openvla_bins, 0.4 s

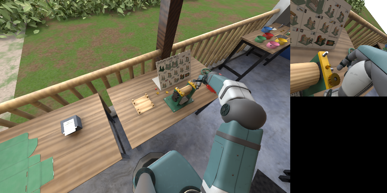R 432 -92 836, 1 55 84, 34 -79 51, 35, tips 15 13 124, 15 81 126, 6 43 73. Base. Head 60 57. Camera 1628, 0 -54 -84

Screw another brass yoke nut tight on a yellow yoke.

125 134 123 124 126 129 91 128 128 128 128 128 128 128 128 128 128 128 128 128 128
